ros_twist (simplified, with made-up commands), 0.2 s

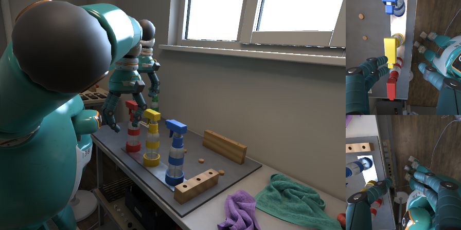R 279 -159 304, -1 0 -100, -87 -49 1, 42, tips 0 -30 146, 12 29 147, -12 29 146. L 342 97 329, 2 1 -100, -87 -49 -2, 59, tips 0 39 146, 12 -38 146, -12 -37 146. Base. Camera 292 -700 510, 20 93 -31, 98 -19 8

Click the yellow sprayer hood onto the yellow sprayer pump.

right_twist: {linear: {x: 0.000, y: 0.000, z: 0.000}, angular: {x: 0.00, y: 0.00, z: 0.00}}
right_gripper: {position: 0.042}
right_thumb: {thumb_x: 0.000, thumb_y: 0.000, thumb_z: 0.000}
right_index: {index_x: 0.000, index_y: 0.000, index_z: 0.000}
right_middle: {middle_x: 0.000, middle_y: 0.000, middle_z: 0.000}
left_twist: {linear: {x: -0.065, y: -0.015, z: 0.072}, angular: {x: 0.00, y: 0.00, z: 0.00}}
left_gripper: {position: 0.060}
left_thumb: {thumb_x: 0.000, thumb_y: 0.000, thumb_z: 0.000}
left_index: {index_x: 0.000, index_y: 0.000, index_z: 0.000}
left_middle: {middle_x: 0.000, middle_y: 0.000, middle_z: 0.000}
cmd_vel: {linear: {x: 0.000, y: 0.000}, angular: {z: 0.00}}
